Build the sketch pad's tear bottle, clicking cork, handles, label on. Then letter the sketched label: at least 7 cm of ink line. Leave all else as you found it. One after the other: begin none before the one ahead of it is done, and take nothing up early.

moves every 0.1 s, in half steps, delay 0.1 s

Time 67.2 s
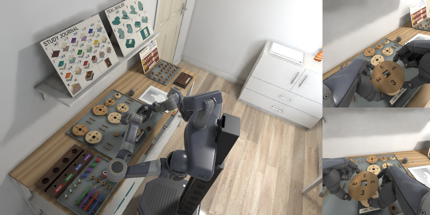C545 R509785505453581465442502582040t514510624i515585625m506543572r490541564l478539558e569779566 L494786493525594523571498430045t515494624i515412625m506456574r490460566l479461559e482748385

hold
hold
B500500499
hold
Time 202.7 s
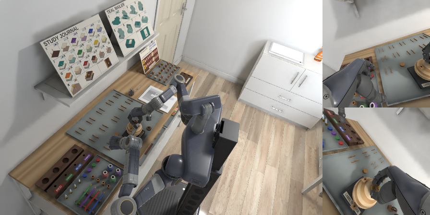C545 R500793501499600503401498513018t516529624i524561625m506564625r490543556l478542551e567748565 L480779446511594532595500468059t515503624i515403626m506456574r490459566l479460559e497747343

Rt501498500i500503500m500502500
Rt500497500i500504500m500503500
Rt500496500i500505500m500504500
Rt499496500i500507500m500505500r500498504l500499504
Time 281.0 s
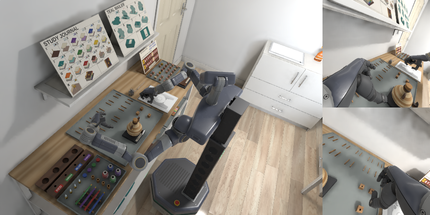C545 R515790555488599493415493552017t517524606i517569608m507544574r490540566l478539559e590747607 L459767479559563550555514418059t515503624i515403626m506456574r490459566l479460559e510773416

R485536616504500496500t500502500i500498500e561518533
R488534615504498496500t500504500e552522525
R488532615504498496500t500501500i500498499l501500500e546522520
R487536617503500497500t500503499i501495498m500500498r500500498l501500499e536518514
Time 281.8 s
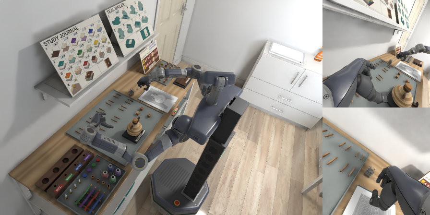C545 R509806606496600497414498551010t517528606i518563607m506543573r490540565l479539559e610757616 L459767479559563550555514418059t515503624i515403626m506456574r490459566l479460559e510773416

R486534614504500496500e493518496
R487532604503498497500t500499500e484520494
R489532590503498497500e478518491
R495532557
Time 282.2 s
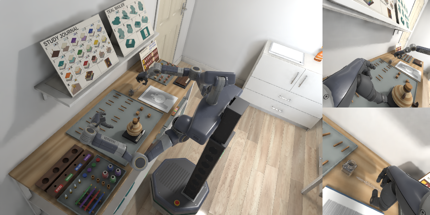C545 R506814630500600499413501550011t517528607i517566608m506543574r490540566l479539559e609761616 L459767479559563550555514418059t515503624i515403626m506456574r490459566l479460559e510773416

R497528524
R500516506
R503504500
hold
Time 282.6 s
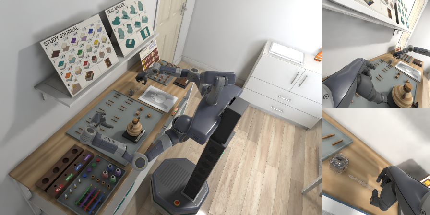C545 R505819636500600500413501550012t517528606i517566608m506543574r490540566l479539559e606765615 L459767479559563550555514418059t515503624i515403626m506456574r490459566l479460559e510773416

hold
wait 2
R501498499
hold
hold
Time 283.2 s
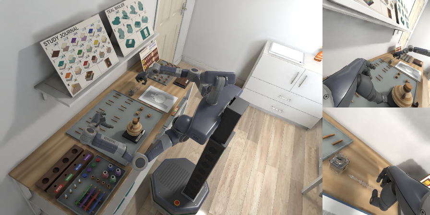C545 R505819635500600500413500550012t517528606i517566608m506543574r490540566l479539559e606765615 L459767479559563550555514418059t515503624i515403626m506456574r490459566l479460559e510773416

hold
R501512499500498500500
R499524499
R497534497500496500500
R497536500501494501500
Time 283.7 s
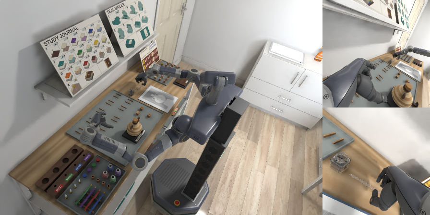C545 R504822635500600500413501549012t517528606i517566608m506543574r490540566l479539559e606766614 L459767479559563550555514418059t515503624i515403626m506456574r490459566l479460559e510773416

R499530499
R501520499500498500500
R501514499
R503512500
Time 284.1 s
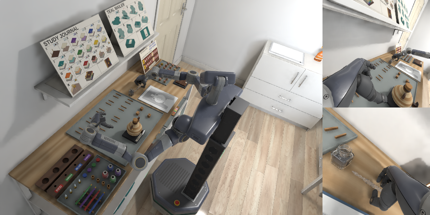C545 R504828635500600500411500546012t517528606i517566608m506543574r490540566l479539559e605770613 L459767479559563550555514418059t515503624i515403626m506456574r490459566l479460559e510773416

hold
hold
Rt500504500i500496500
Rt500505500
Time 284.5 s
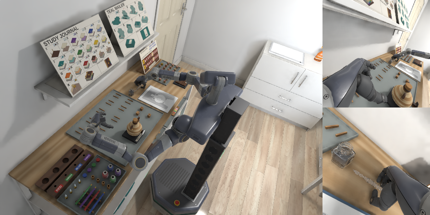C545 R504830635500600500411500546012t517528606i517566607m506543574r490540566l479539559e605771613 L459767479559563550555514418059t515503624i515403626m506456574r490459566l479460559e510773416

Ri500496501
Ri500496501
Ri500496501
Rt501501500i501495500
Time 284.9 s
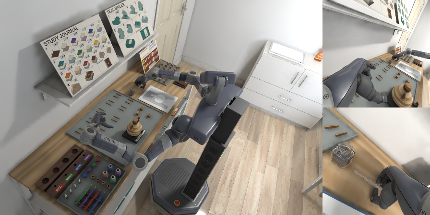C545 R504830635500600500411500546004t517533606i518561608m506543574r490540566l479539559e605771613 L459767479559563550555514418059t515503624i515403626m506456574r490459566l479460559e510773416

Rt501502500i501495500
Rt500503500i500495500
Rt500503500i501495500
Rt500500499i500499499
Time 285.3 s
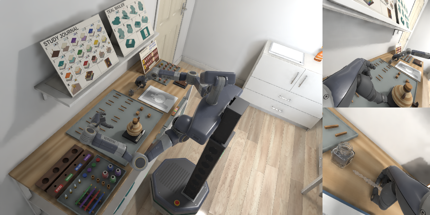C545 R504830635500600500411500546001t518534607i518557608m506543574r490540566l479539559e605771613 L459767479559563550555514418059t515503624i515403626m506456574r490459566l479460559e510773416

Rt501502498i501498498m500500498r500500498l500500498
Ri500498498m500500497r500500497
Rt500504498i500496499m500500497l501500497
Rm500500497r500500497
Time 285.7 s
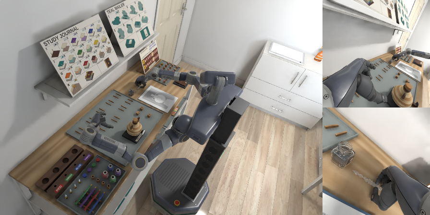C545 R504830635500600500411500546000t518535606i519556607m506544572r490540564l478539558e605771613 L459767479559563550555514418059t515503624i515403626m506456574r490459566l479460559e510773416

Rm500500497r500500497l501501498
Rm500500497l500500498
Rm500500497r500500497l500500498
Rm500500497l500500498
R503494500e497494500
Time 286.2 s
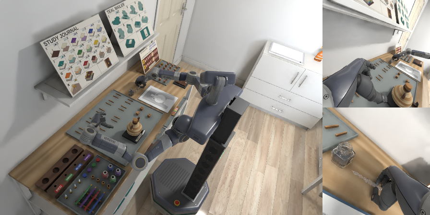C545 R504830635500600500411500546000t518535606i519555607m507544568r490540561l479539555e605771613 L459767479559563550555514418059t515503624i515403626m506456574r490459566l479460559e510773416

R503486500m500501498r500501498l500501498e496490502
R500478500e496486502
R501474499
R501462499504498501500m500500499r500502499l500501500
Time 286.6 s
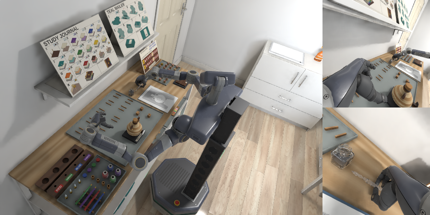C545 R504828635501600500411500546000t518535606i519555608m507544565r490541558l478540553e605769614 L459767479559563550555514418059t515503624i515403626m506456574r490459566l479460559e510773416

R497448500510494501500
R490440499521488500500
R484438497533482500500
R481438494537478498500e486456498
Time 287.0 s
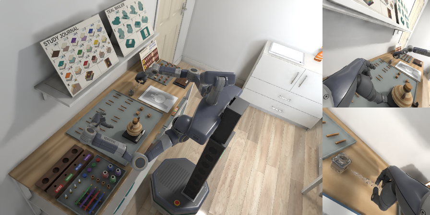C545 R502817635500600509409496542000t518535606i519555608m507544564r490542557l478541552e605764615 L459767479559563550555514418059t515503624i515403626m506456574r490459566l479460559e510773416

R481438491540478498500
R482438490540478501500
R482442487538478499500
R484450485538480499500
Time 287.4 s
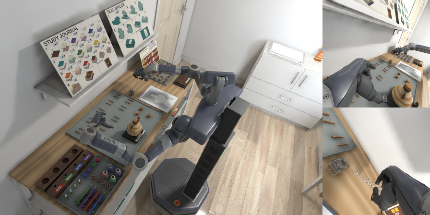C545 R497804635497593537404488524000t518535606i519555608m507544564r490543557l478541552e603755614 L459767479559563550555514418059t515503624i515403626m506456574r490459566l479460559e510773416

R482460481538478499500
R483470477538478499500e490476493
R484476475538478499500
R484480475540478501500
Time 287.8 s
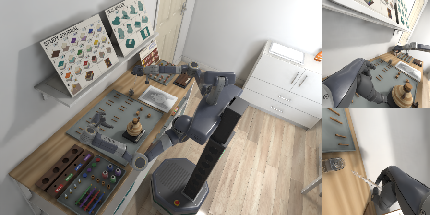C545 R493794632490578561401485503000t518535606i519555608m507544564r490543557l478541552e601749613 L459767479559563550555514418059t515503624i515403626m506456574r490459566l479460559e510773416

R484482473540478501500
R486484468538480499500
R487486467538480499500
R488488468538478499500
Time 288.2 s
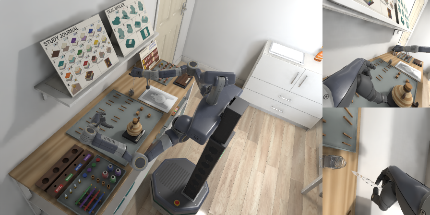C545 R488789626479557579402487483000t518535606i519555608m507544564r490543557l478541552e599747612 L459767479559563550555514418059t515503624i515403626m506456574r490459566l479460559e510773416

R490490467538478499500e491496495
R491492465538478499500
R492494464538478499500
R494498468533482500500
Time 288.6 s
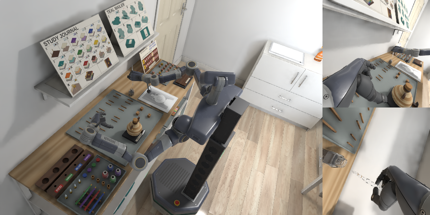C545 R485786619465532588407496464000t518535606i519555608m507544564r490543557l478541552e597747611 L459767479559563550555514418059t515503624i515403626m506456574r490459566l479460559e510773416

R496504475527486500500
R499510486517490502500
R503516494507496501500
R504512498
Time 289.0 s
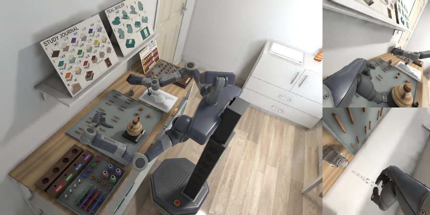C545 R483787613455514588411505454000t518535606i519555608m507544564r490543557l478541552e596750611 L459767479559563550555514418059t515503624i515403626m506456574r490459566l479460559e510773416

R503502500500500500500t501503499i501496497
hold
hold
hold
